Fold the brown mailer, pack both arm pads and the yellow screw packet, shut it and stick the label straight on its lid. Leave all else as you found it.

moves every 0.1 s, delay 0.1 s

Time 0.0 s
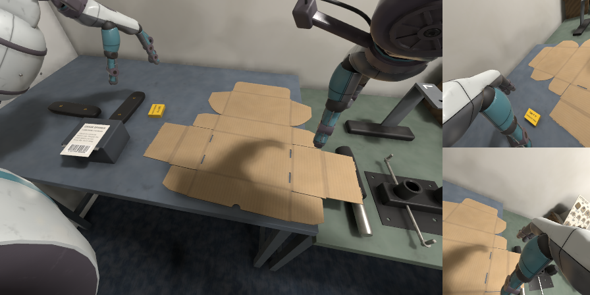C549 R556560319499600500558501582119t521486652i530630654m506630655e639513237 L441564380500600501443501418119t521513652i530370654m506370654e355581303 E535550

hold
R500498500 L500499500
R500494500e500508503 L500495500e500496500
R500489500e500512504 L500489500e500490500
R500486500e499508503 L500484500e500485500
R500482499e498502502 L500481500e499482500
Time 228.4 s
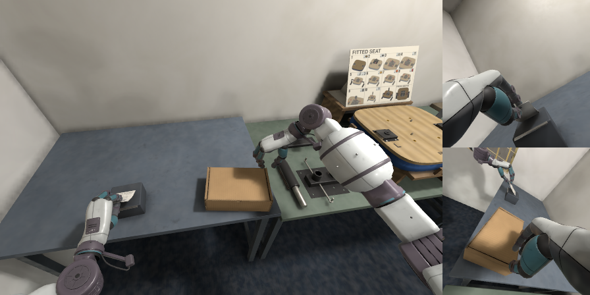C544 R550645375499600500401499511025t522535653i529581655m506581655e622615279 L411646335482564575515577438000t522452652i533435654m509435654e350603194 E505544

L530480513502502500500e510521516
L543486516503503500500e521537518
L553493518503504500500t500493498e531548520
L559496519503505500500e537551523
L561496519503505500500e540548525
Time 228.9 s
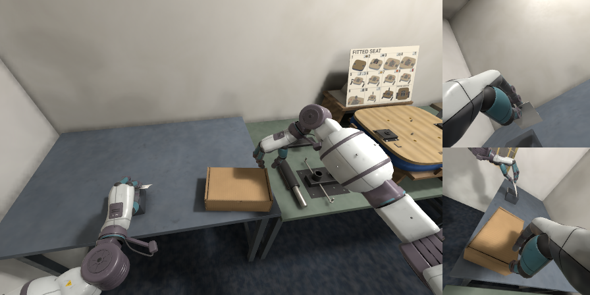C544 R550645375500600500401500511025t522535653i529581655m506581655e623615278 L431638343485561578512579440000t522452653i534436654m509435654e357616203 E505544

L561498518503505500500e541544526
L561499517502505500500e542540526
L562500515501506499500e543536526
L562499513500506499500e544531526
L562501511499505500500e545528526
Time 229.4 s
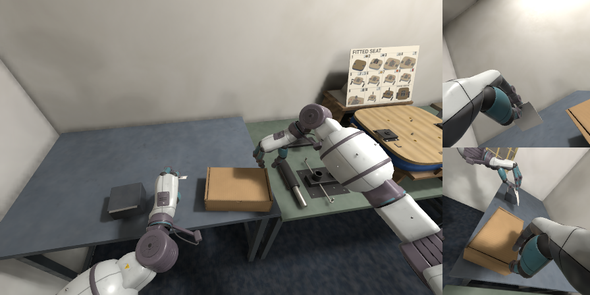C544 R550645375500600500401500511025t522535653i529581655m506581655e623615278 L463637352491559581507581442000t522452653i534436654m509435654e380639216 E505544

L563501509498505500500e546525526
L563503508497505500500e546522525
L562503508497505500500e547520524
L562502509497505500500e547517524
L561503508497505500500e546513523
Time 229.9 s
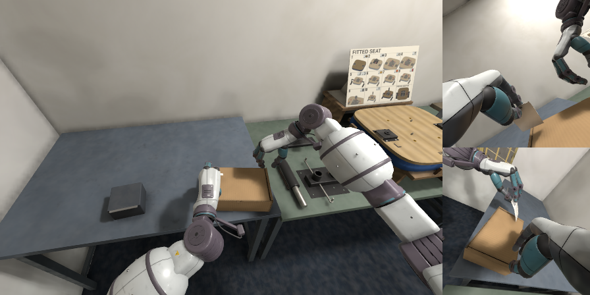C544 R550645375500600500401500511025t522535653i529581655m506581655e623615279 L497638357497562579502579438000t522452653i534436654m509435654e405652230 E505544

L552505507498505499500e538509518
L539510504498504499500e527506511
L524515501
L510516499
L502518498
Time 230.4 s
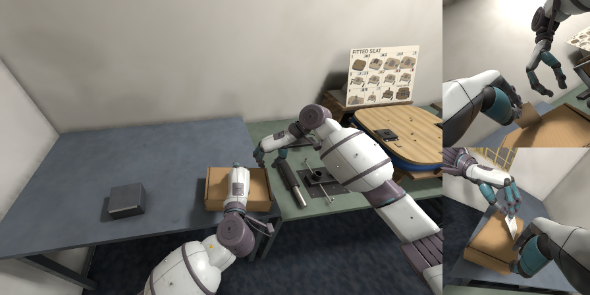C544 R550645375499600500401499511025t522535653i529581655m506581655e622615278 L518642359501564577499577436000t522452653i534436654m509435654e423657238 E505544

L499517497
L499515496
L500514496
L500510497
L500505499
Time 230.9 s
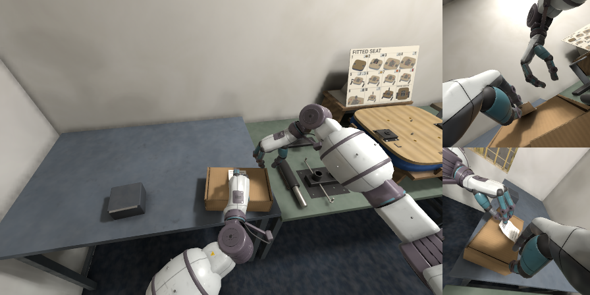C544 R550645375499600500401499511025t522535653i529581655m506581655e623615278 L518651357502564577499577436000t522452653i534436654m509435654e423658234 E505544

hold
hold
hold
R482501499
R464501499
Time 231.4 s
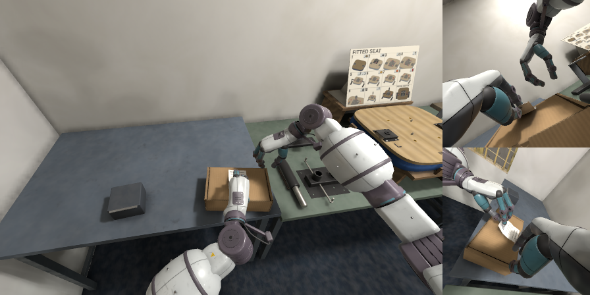C544 R549645375500600500401500511025t522535653i529581655m506581655e622615279 L518651357502564577499577436000t522452653i534436654m509435654e423658233 E505544

R454501499
R455501500
R456502498
R460503498
R470506499
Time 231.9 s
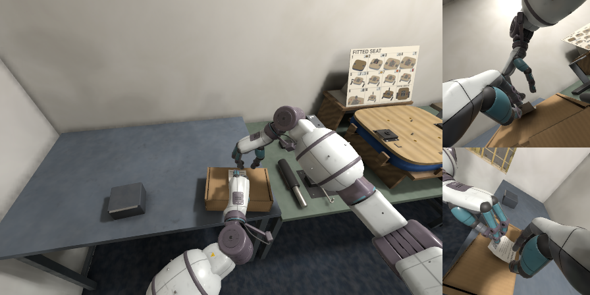C544 R526646374500600500401500511025t522535653i529581655m506581655e612618284 L518651357502564577499577436000t522452653i534436654m509435654e423658233 E505544

R482511500
R493515500
R499516499
R500514499
R500512500
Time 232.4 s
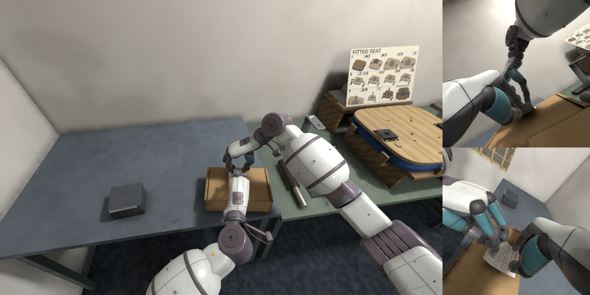C544 R520652374500600500401500511025t522535653i529581655m506581655e607621285 L518651357502564577499577436000t522452653i534436654m509435654e423658233 E505544

R500510500
R500509500 Lt500494498i499504498m500505498
R500508500
R500508500
R500505500
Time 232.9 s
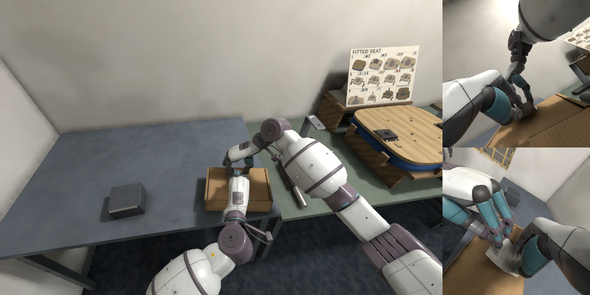C544 R519657374499600500401499511025t522535653i530580655m506581654e606623284 L518651357502564577499577436000t522453653i534436654m509435654e423658233 E505544

hold
hold
L500500500
Ri501501500
hold
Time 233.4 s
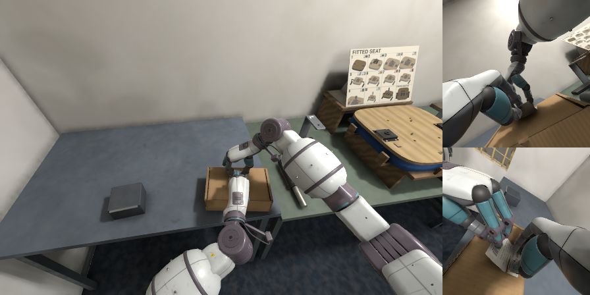C544 R519657374500600500401499511025t522535653i530580655m506581654e606623284 L518652357502564577499577436000t522453653i534436654m510436654e423658234 E505544

Rt499500500
L501499501
Rm500501500
hold
Ri499500500
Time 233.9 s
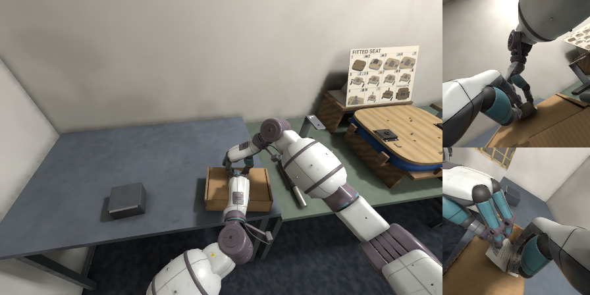C544 R519657374500600500401500511025t521535653i530581654m506581654e606623284 L518651358502564577499577436000t521453653i534436654m510436654e423658234 E505544

hold
Lt500496499i499502499m499502499
Lt501500500i500500501m500501500
Rm500501501 Lt500501500i500499500m500499500
Lt500501500
Lt500501500i500499500m500498500
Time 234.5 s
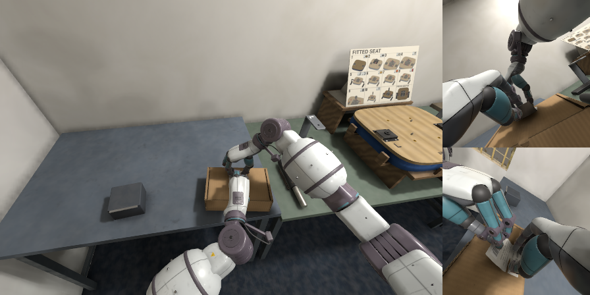C544 R519657374500600500401500511025t521535653i530581654m506581654e606623284 L518651358502564577499577436000t521454653i534436655m509435654e423658234 E505544

Lt500501500i500498500
Lt500505500i500494500m500495500
Ri500500501 Lt500511500i500488500m500489500
Lt500515500i500486501m500487501
Lt500514500
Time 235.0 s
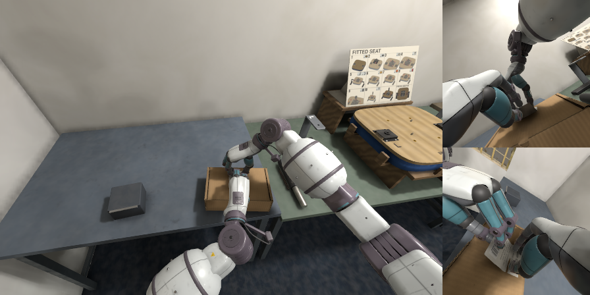C544 R519657374499600500401499511025t521535653i530581655m506581654e606623284 L518651357502564577499577436010t521459653i533429654m509429654e423658234 E505544

Lt500510499m500495500
Ri501501500
Lt501501500
hold
Ri500501500 L500499495t501497500
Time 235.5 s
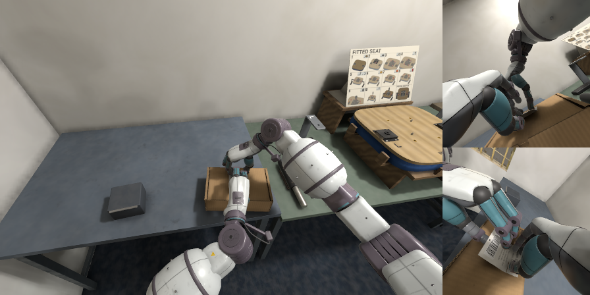C544 R519657374499600500401499511025t521535653i530580655m506581655e606623284 L518651358502564577499577436034t521474652i533420655m509419654e423658234 E505544

Rt500501499 L500498488t500496500e495499495
L499497483t500496500
L498497481t499497500
Rt499499500 L495495482t500497500
Ri499502500m501500500 L488491483
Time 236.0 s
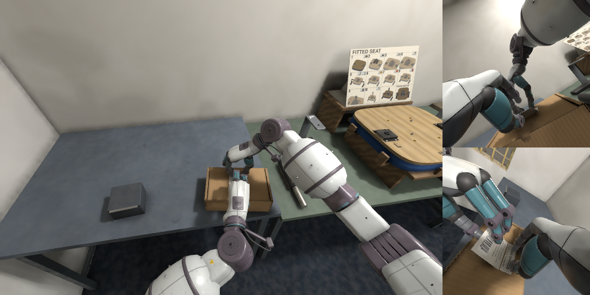C544 R519657374499600500401499511024t522536652i530580655m506581655e606623284 L518651352502564577499577436030t522469653i533419655m509419654e421658230 E505544

Rm501500500 L479485485t500497500
Rm500499500 L469481488e469492492
L460480494t499499500e462488496
Rt501504499i500496499m499498499 L454482502e457484498
Rt501509498i500493498m500497499 L451485509e455481501
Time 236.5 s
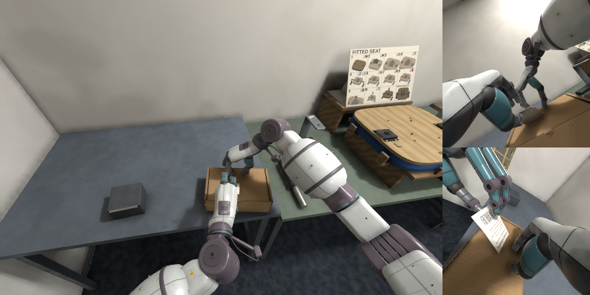C544 R519657374499600500401499511025t521535653i529581654m506581654e606623284 L505643345502564577499577436026t522466653i533419655m509419654e408654225 E505544

Rt501512498i500492498m500496499 L449489515e453478504
Rt501509498 L447492519e453475505
L445492521
Rt499490502i501507502m500504501 L445492521t500501501
Rt499488503 L445493521e455467504
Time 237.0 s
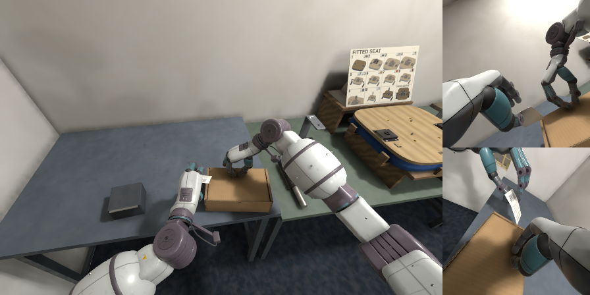C544 R519658374499600500401499511008t522547650i529573652m506577653e606623284 L478636353502564577499577436026t521466653i533419655m509419654e384642227 E505544

Rm500505502 L458495517500500501500
Rt500493502i500505502m500504502 L479498509
Ri500504501
Rt499494501
Rt499495501 Lt501501499
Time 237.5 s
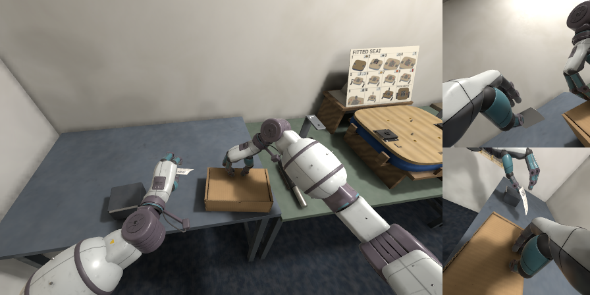C544 R520657374499600500401499511023t522537653i530580655m506581655e606623284 L461634359502564577498577436028t521467654i533419655m509419654e369631228 E505544

hold
Ri499501500
L500501500
Rm500501501
L500501501t500499500
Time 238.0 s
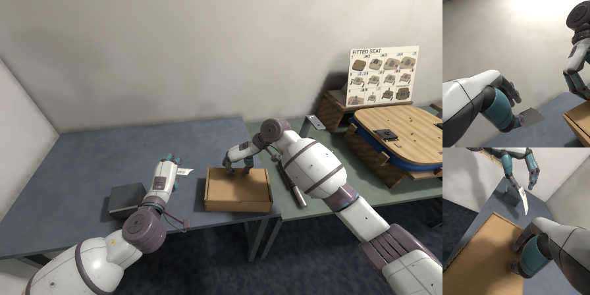C544 R519657374499600500401499511027t521535653i529582655m506582655e606623284 L461634359502564577498577436028t522468653i533419655m509419654e370631228 E505544

Ri500499500
hold
Ri501498500m499501500
Lt499500500
Rt500498501
